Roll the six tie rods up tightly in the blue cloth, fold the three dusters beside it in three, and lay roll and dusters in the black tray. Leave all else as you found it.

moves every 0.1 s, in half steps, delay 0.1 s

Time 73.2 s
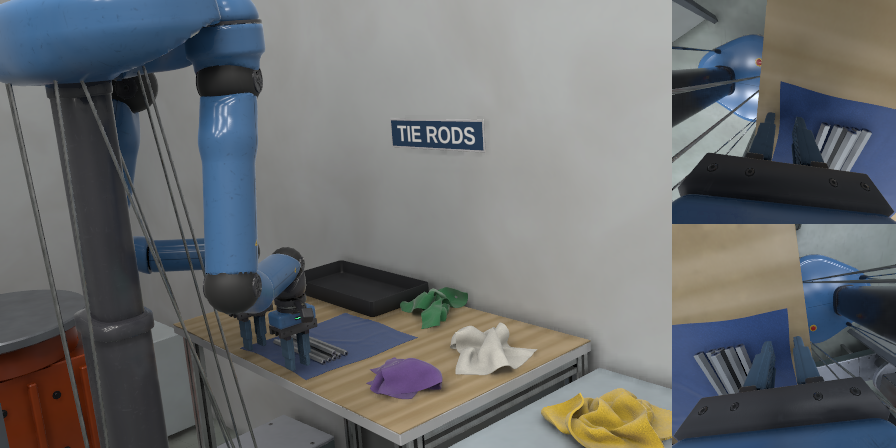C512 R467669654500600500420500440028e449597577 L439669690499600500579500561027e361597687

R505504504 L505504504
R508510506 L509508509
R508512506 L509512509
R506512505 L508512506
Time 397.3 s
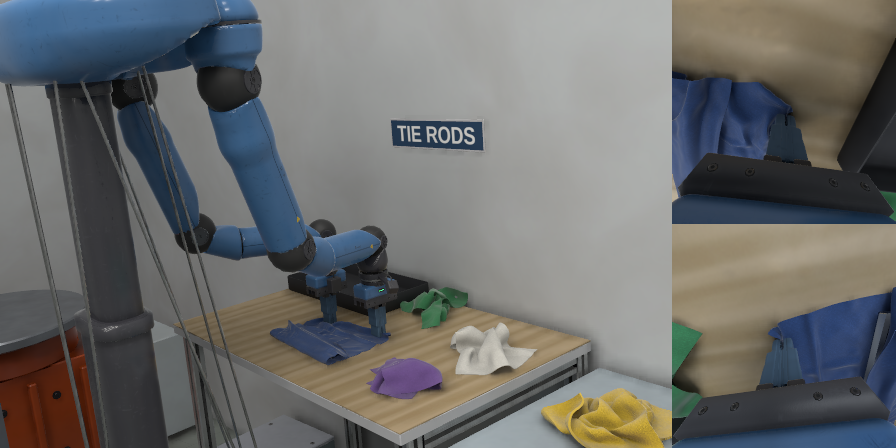C512 R514670697500600500420500440003e472595630 L484671729500600500580500560002e412598698

R492464492 L505468504
R491464491 L498470499
R489464491 L494470495
R487464490 L490470493
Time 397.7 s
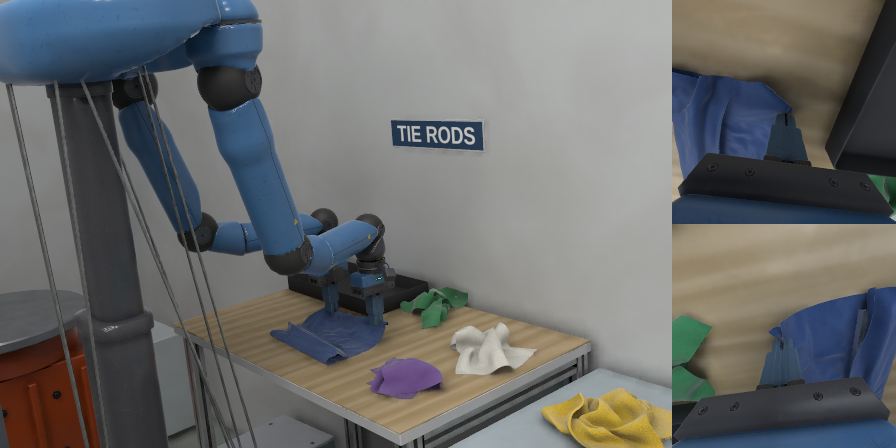C512 R512662695500600500420500440003e470597627 L485664730500600500580500560002e412597698

R485464489 L489472491
R483466488 L487474490
R481470485 L483474488
R479472484 L482474486
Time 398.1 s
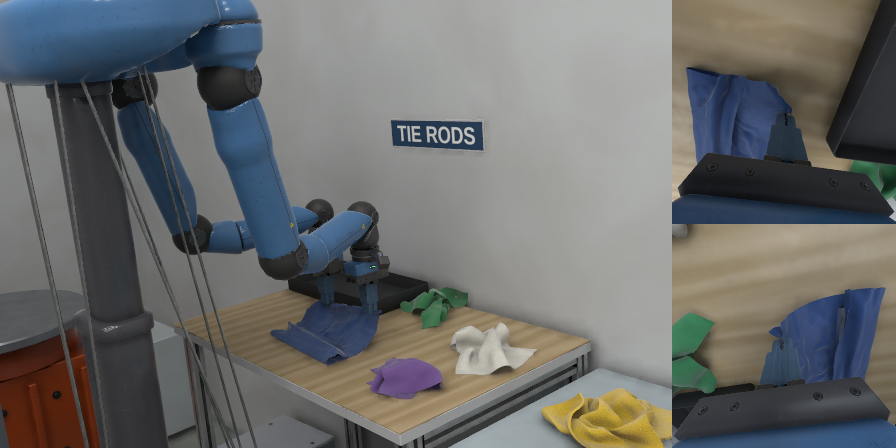C512 R509654693500600500420500440003e468598624 L483657728500600500580500560002e409598697

R477474483 L481478485
R477474483 L481480485
R477476483 L481480485
R479478484 L482482486
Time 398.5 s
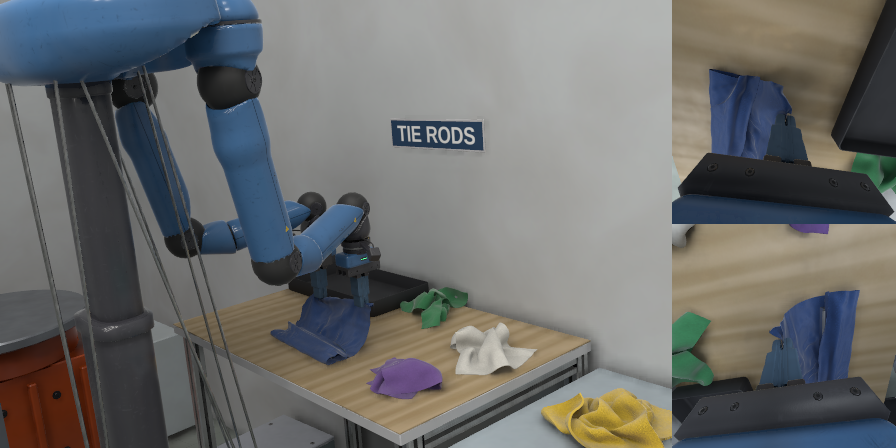C512 R504648689500600500420500440003e465599620 L479652725500600500580500560002e405599695

R487486490 L490488493
hold
L500500500
hold
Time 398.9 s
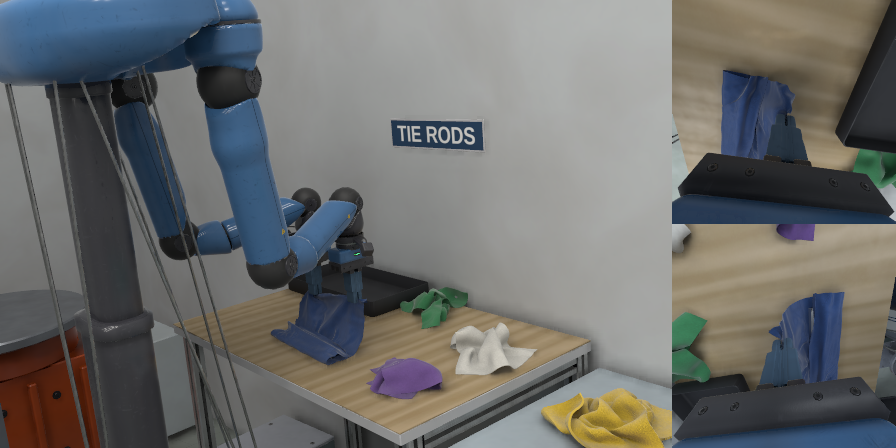C512 R501645687500600500420500440003e463600618 L476649723500600500580500560002e403600694

hold
R500500500
R494496495 L494496495
R483492488 L485492489
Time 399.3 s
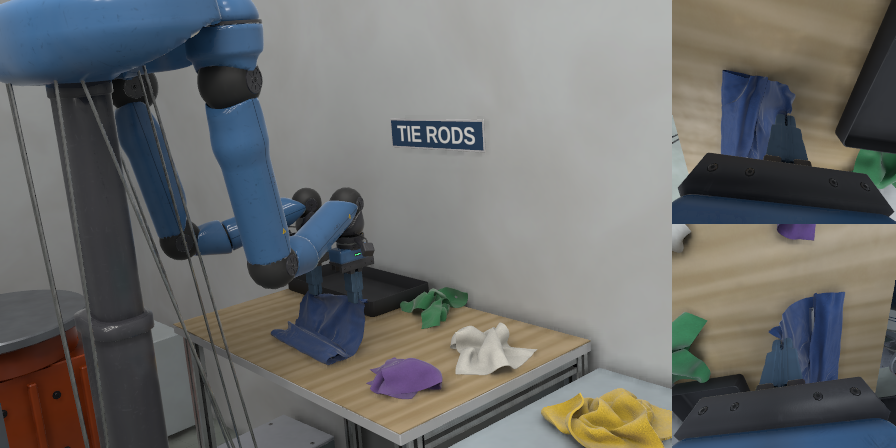C512 R501645687500600500420500440003e463600618 L476650723500600500580500560002e403600694

R476490481 L481488485
R473488477 L477484483
R470488478 L475486482
R470488478 L476488481
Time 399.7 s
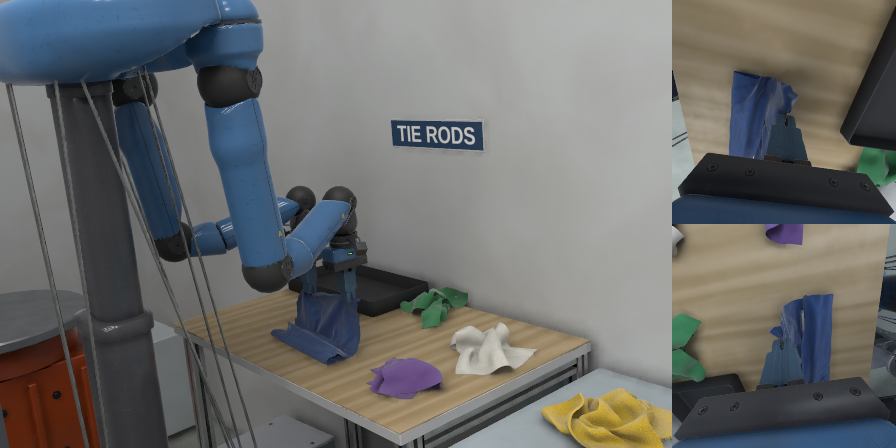C512 R497643683500600500420500440003e461600614 L473647720500600500580500560002e399600692

R470492478 L476492481
R471496476 L476496481
R470500478 L476500481
R470504478 L475502482
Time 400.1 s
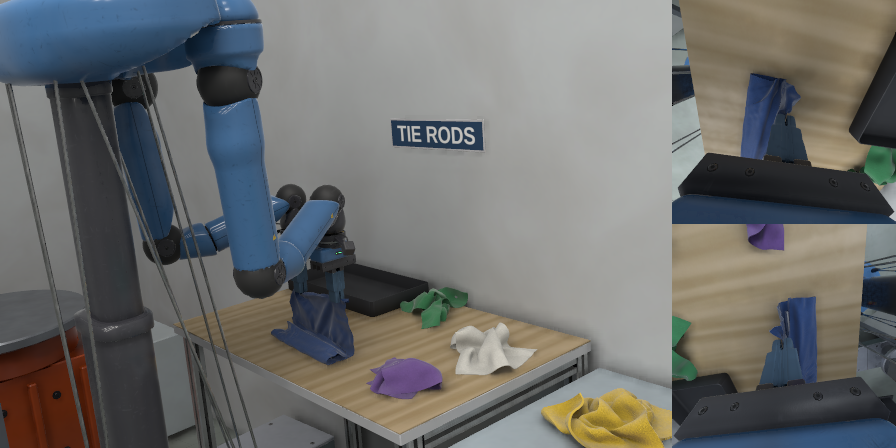C512 R490641678500600500420500440003e457601608 L467645716500600500580500560002e393601690

R471506476 L473504482
R471508476 L474506480
R472510479 L476510481
R472512479 L476512481
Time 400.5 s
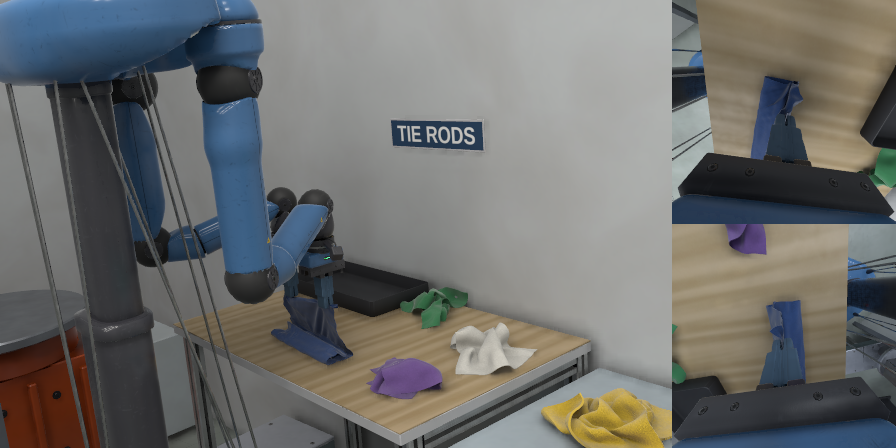C512 R484643673500600500420500440003e454601601 L461646712500600500580500560002e387601687

R474514480 L477512483
R474518480 L477516483
R476520481 L479518484
R478522481 L479518484
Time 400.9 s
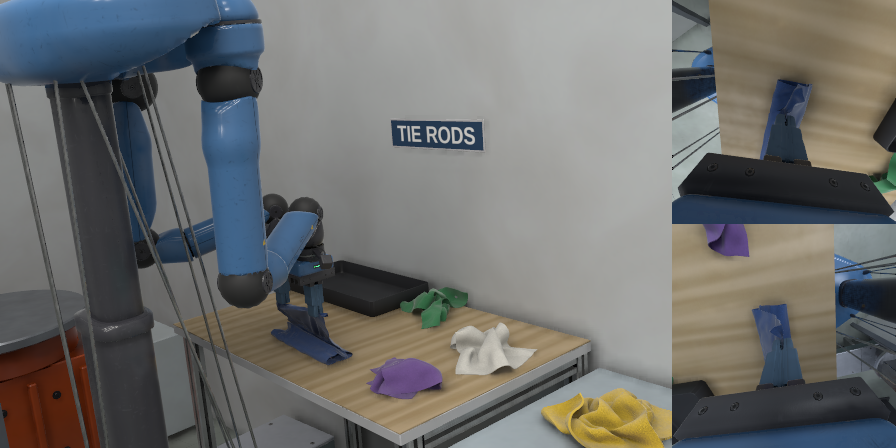C512 R478646669500600500420500440003e452601594 L456649708500600500580500560002e380601686

R477524483 L481520485
R479528484 L482522486
R482530486 L483522488
R485530489 L487522490
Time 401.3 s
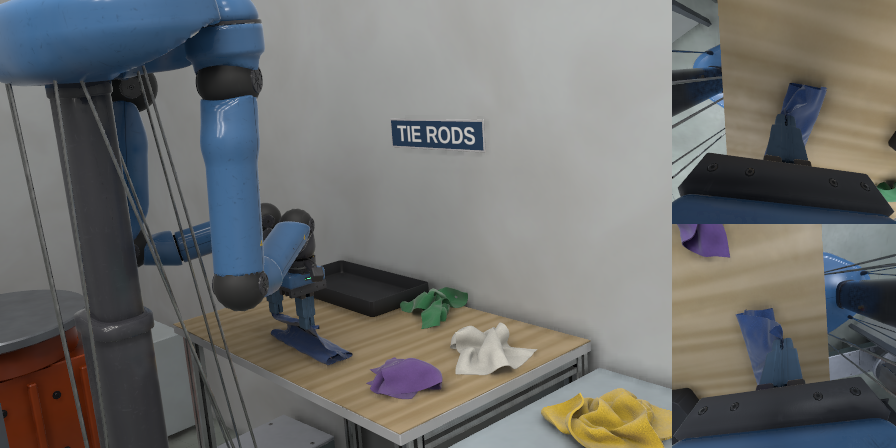C512 R473652665500600500420500440003e451600588 L452654704500600500580500560002e375600684

R487532490 L489524491
R489530491 L489522491
R492522494 L492516494
R497510497
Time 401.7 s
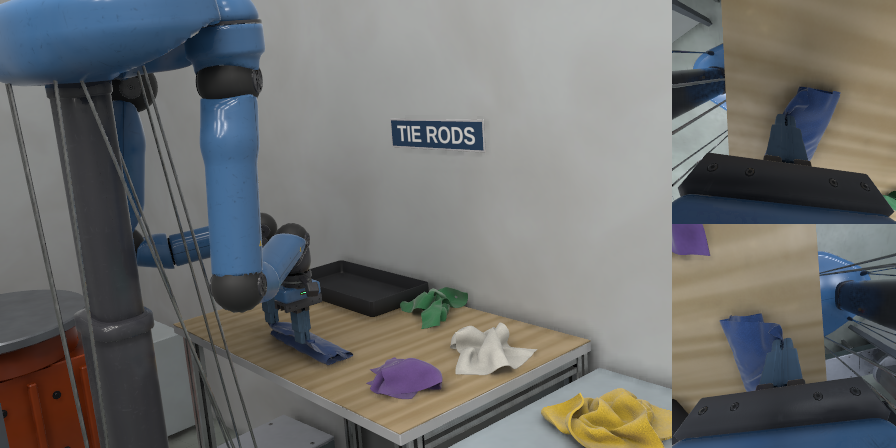C512 R470659663500600500420500440003e451599585 L449659702500600500580500560002e371599684

hold
hold
hold
R499508497 L495500496
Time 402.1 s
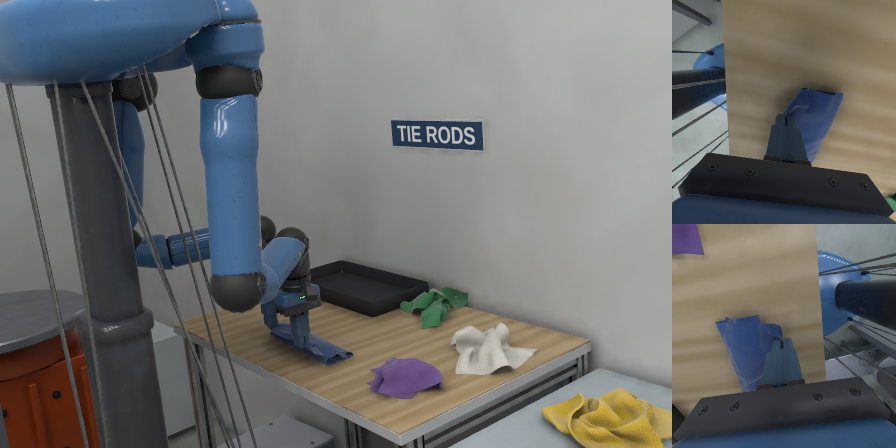C512 R470660662500600500420500440003e451599585 L449660702500600500580500560002e371599684

R499516497 L492500492
R497520497 L491500491
R496520498 L490500493
R497520497 L490502493
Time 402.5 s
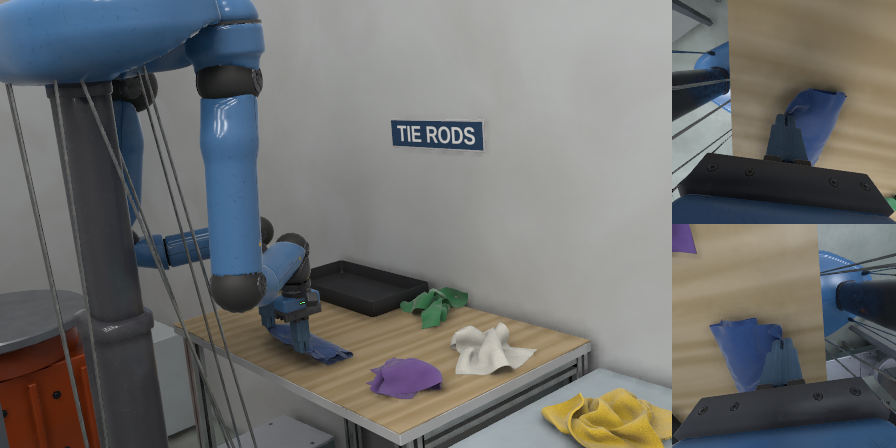C512 R469664662500600500420500440003e451599584 L447660700500600500580500560002e369599684

R499518497 L492502494
R499518497 L492500494
R498518499500500500517 L492500492
R498512499 L494500495
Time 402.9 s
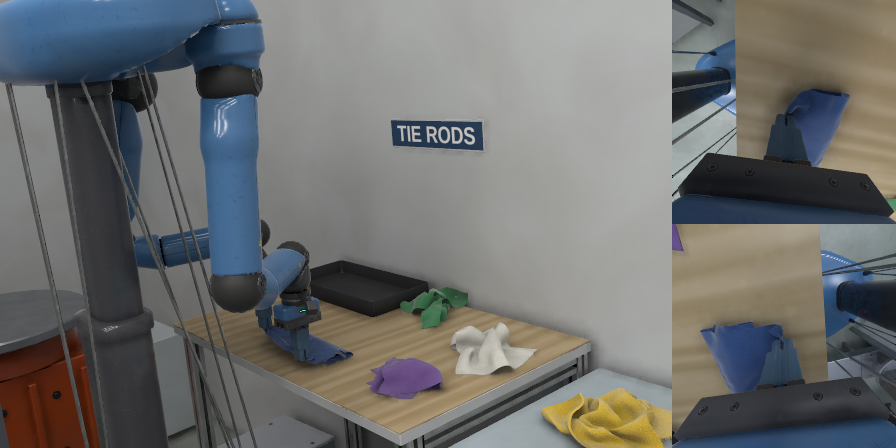C512 R469668661500600500420500440003e451599584 L445660699500600500580500560002e367598684

hold
hold
hold
hold
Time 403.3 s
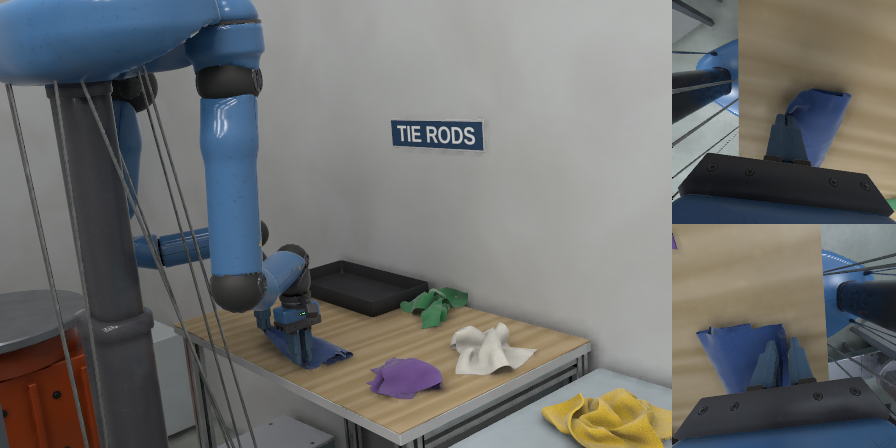C512 R469669661500600500420500440020e451599584 L445660699500600500580500560002e366598684

hold
hold
hold
hold
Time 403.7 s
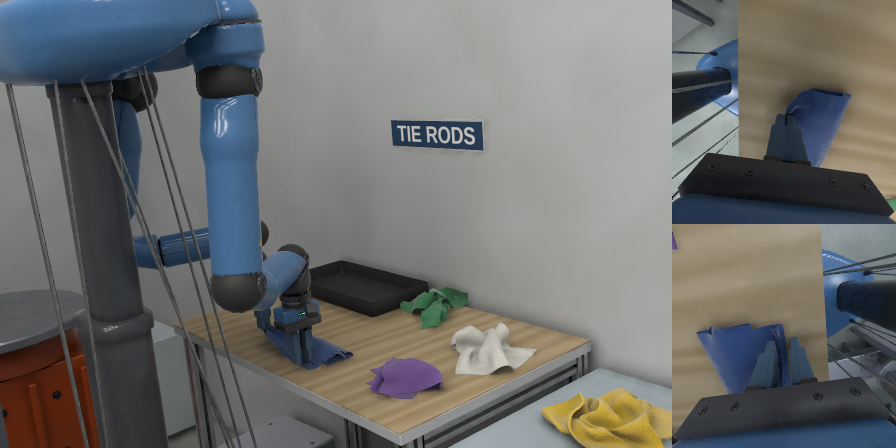C512 R469669661500600500420500440020e451599584 L445660699500600500580500560002e366598684

hold
R500484500500500500505
R500466500500500500512
R501460503
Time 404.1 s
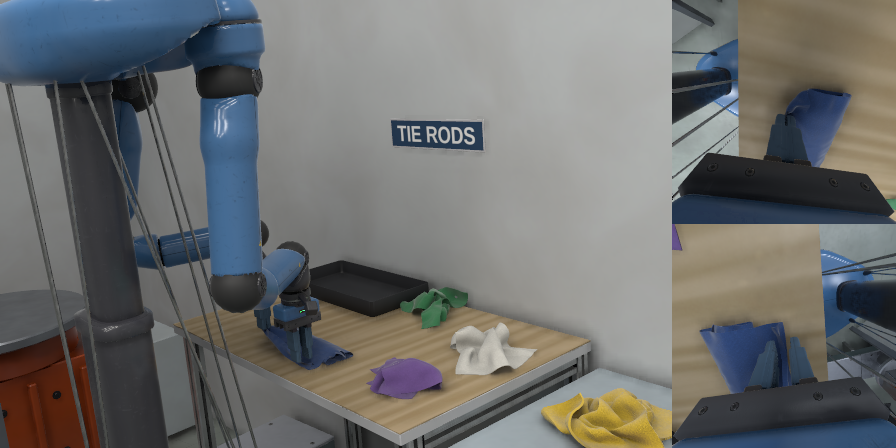C512 R469666661500600500420500440020e451599584 L445660699500600500580500560002e366598684

R501462512500500500529
R507474529
R511488544498502499527
R513496554
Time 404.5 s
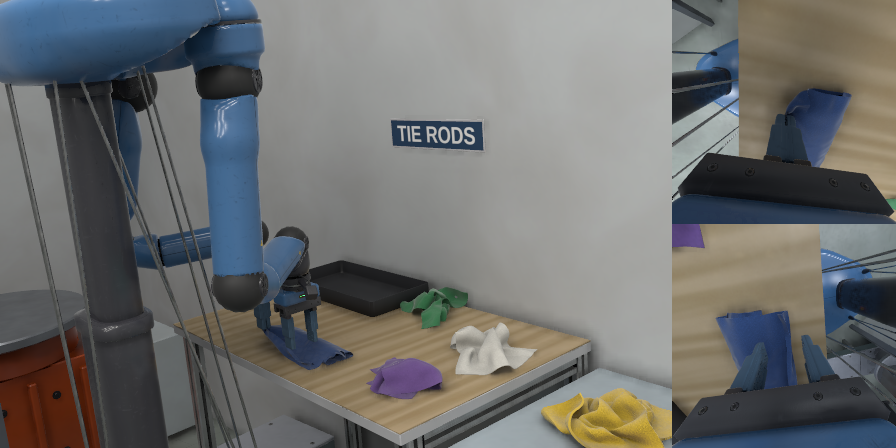C512 R470660665500600500420500440056e451599586 L445660698500600500580500560002e366598684

R513498558500502500520
R514500557
R513500554500502500515
R512498547
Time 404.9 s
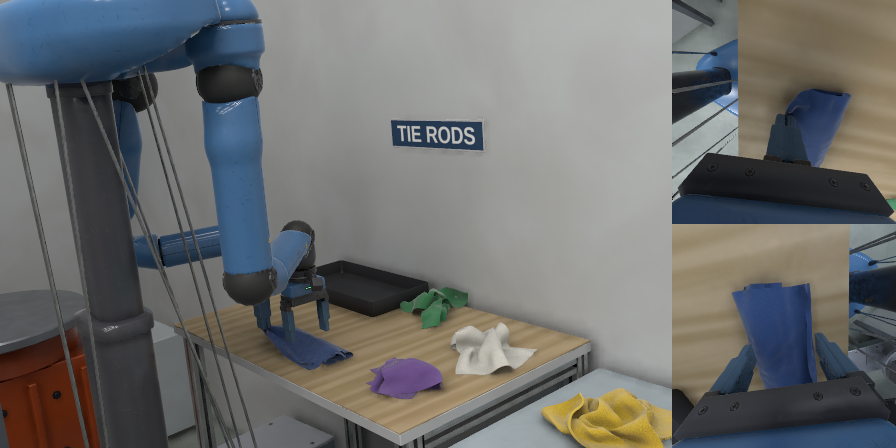C512 R473660678500600499419500441090e454601599 L445660699500600500580500560002e366598684

R509498539
R505500522
hold
hold
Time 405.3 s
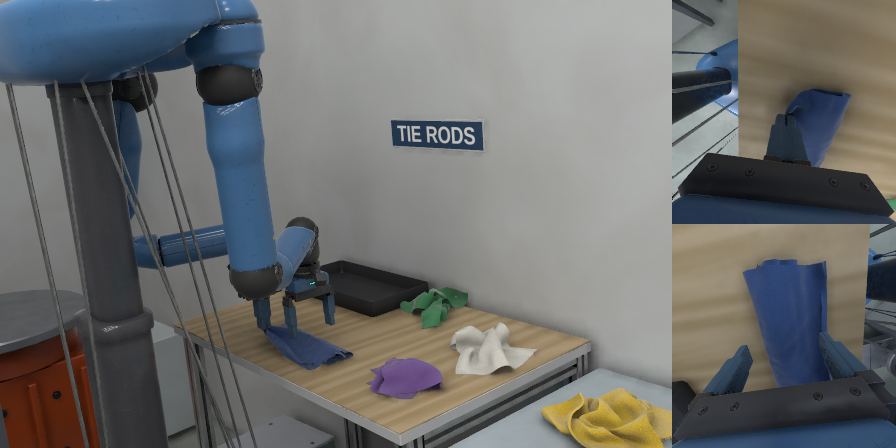C512 R474660685500600499419500442094e456601608 L445660699500600500580500560002e366598684

hold
hold
hold
hold
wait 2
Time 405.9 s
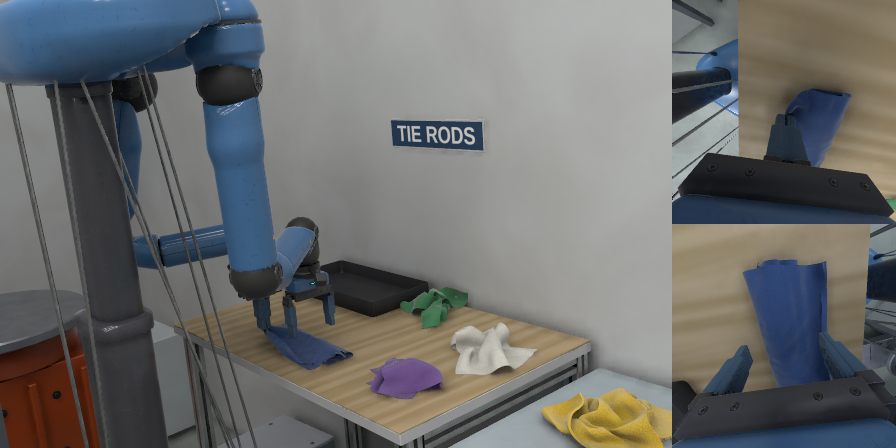C512 R474660685500600499419500442094e456601607 L445660699500600500580500560002e366598684

hold
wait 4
R500512500
R500526500500500500496
R500528500
